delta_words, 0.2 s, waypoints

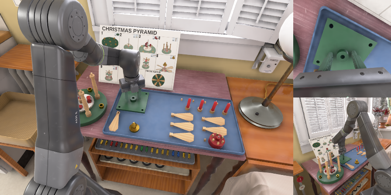R -59 615 614, 0 100 -1, 94 0 35, 52. Base. Camera 643, 1 70 71, 100 -1 0

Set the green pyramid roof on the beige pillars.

R up 1 tipaway 0 close 27 B500500500
